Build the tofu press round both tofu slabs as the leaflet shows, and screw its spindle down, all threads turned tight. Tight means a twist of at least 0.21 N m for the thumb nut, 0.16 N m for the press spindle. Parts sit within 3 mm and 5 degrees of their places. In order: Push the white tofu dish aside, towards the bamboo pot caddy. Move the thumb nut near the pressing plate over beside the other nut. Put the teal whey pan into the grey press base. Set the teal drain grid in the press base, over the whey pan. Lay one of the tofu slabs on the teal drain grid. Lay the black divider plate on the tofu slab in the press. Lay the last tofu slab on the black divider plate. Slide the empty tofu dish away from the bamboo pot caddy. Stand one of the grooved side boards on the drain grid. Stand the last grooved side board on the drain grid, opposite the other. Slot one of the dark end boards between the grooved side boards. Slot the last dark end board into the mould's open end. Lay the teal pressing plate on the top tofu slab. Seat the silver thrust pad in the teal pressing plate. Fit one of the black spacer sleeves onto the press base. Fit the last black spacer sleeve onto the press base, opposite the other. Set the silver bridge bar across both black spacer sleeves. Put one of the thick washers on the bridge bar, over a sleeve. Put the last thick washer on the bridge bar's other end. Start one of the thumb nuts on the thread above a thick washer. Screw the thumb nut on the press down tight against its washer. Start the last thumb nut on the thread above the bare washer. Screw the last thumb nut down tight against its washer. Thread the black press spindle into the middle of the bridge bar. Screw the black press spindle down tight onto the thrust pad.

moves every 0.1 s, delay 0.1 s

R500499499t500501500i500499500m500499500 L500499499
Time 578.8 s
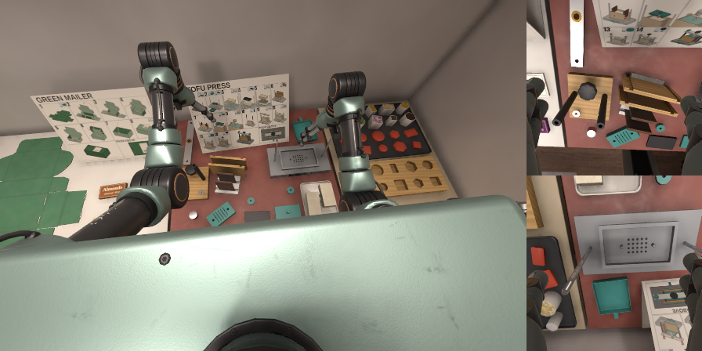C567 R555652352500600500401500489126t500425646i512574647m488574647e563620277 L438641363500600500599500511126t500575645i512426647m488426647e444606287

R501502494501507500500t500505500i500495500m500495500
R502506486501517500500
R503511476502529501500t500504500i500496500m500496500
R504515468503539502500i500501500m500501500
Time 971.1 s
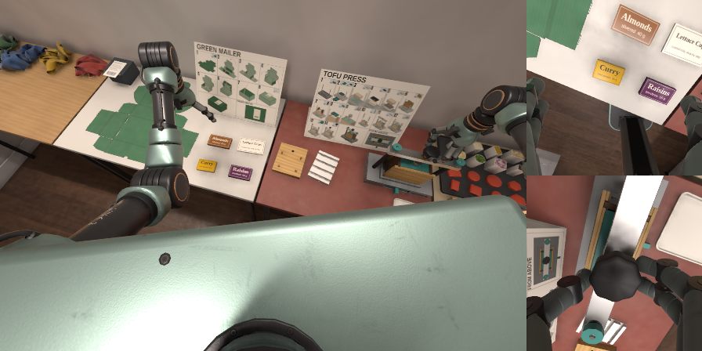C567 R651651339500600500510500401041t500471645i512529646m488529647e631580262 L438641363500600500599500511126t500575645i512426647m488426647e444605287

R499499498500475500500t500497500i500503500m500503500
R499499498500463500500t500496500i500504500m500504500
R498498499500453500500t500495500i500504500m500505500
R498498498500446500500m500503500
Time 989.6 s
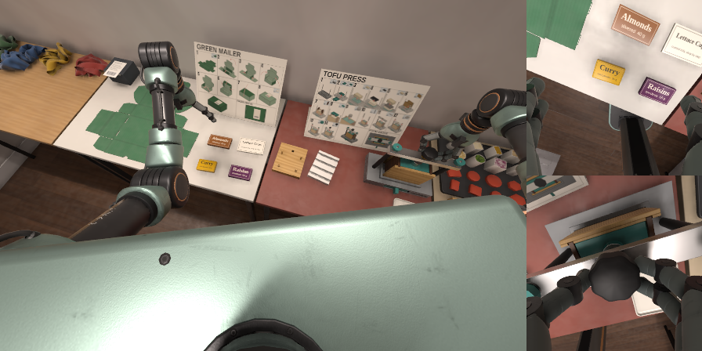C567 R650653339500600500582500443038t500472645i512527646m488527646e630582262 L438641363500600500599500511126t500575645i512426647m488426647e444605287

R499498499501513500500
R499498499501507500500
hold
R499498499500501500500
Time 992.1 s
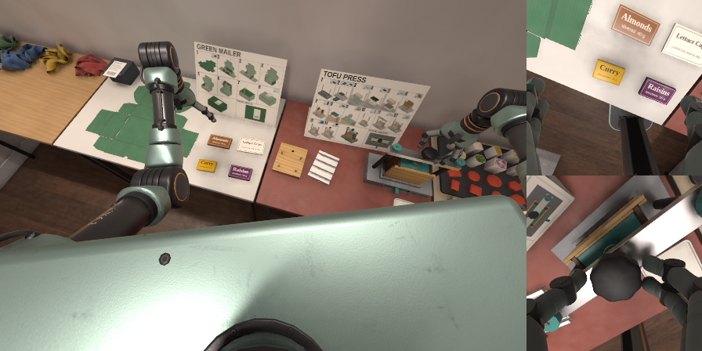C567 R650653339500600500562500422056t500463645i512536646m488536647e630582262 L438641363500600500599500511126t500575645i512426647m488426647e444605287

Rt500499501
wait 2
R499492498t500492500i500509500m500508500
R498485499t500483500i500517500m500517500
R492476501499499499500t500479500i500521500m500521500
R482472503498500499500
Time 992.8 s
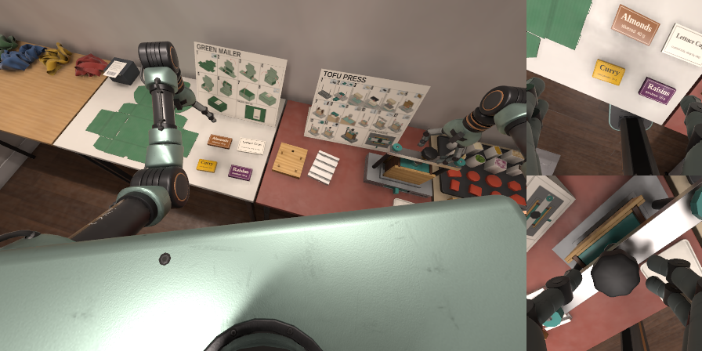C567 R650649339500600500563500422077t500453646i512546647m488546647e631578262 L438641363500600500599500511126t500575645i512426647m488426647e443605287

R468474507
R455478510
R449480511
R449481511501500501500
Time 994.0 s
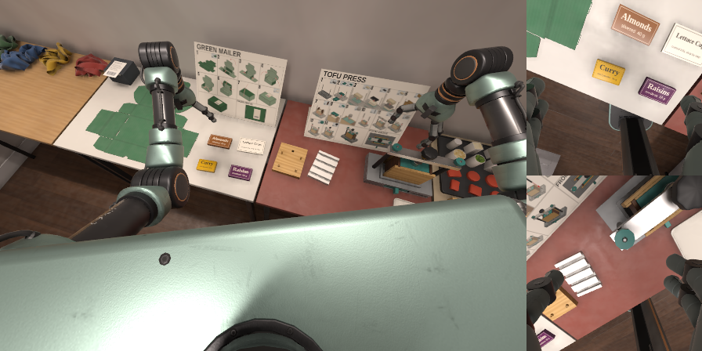C567 R619633347500600500562500422100t500441646i512557647m488558647e625587268 L438641363500600500599500511126t500575645i512426647m488426647e444605287

R499499499
hold
hold
hold
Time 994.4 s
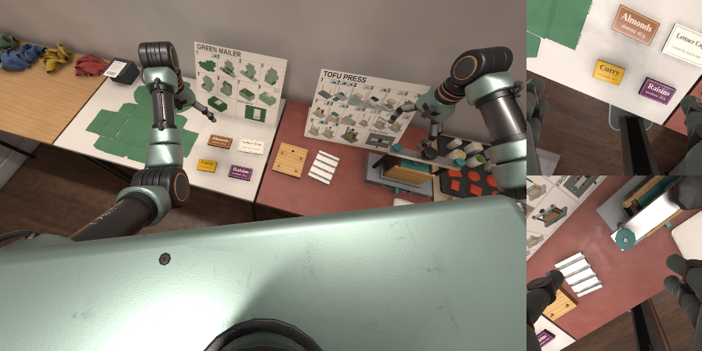C567 R619633347500600500563500422100t500441646i512557647m488558647e625587268 L438641363500600500599500511126t500575645i512426647m488426647e444605287

R499499498
hold
hold
hold
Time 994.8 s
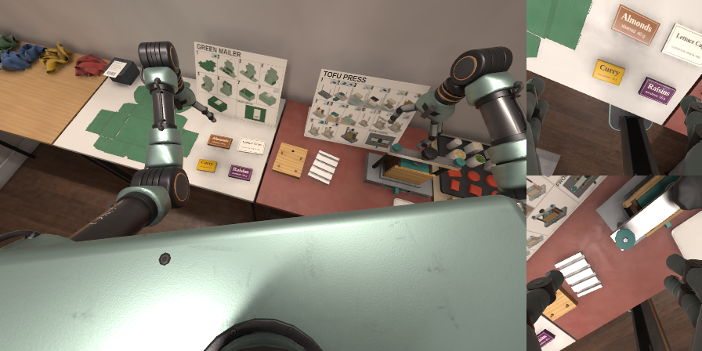C567 R619633347500600500562500422100t500441646i512557647m488558647e625587268 L438641363500600500599500511126t500575645i512426647m488426647e444605287

hold
hold
hold
hold
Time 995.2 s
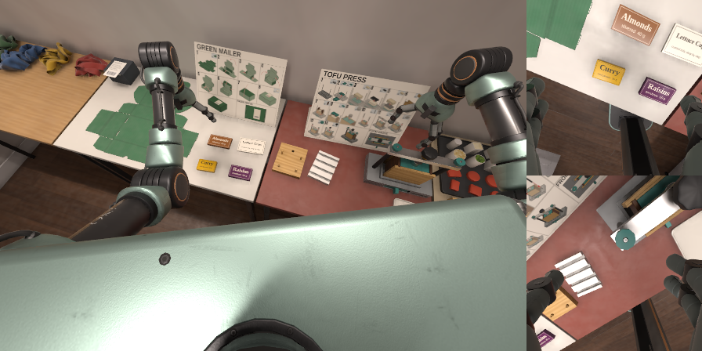C567 R619633347500600500562500422100t500441646i512557647m488558647e625587268 L438641363500600500599500511126t500575645i512426647m488426647e444605287

done
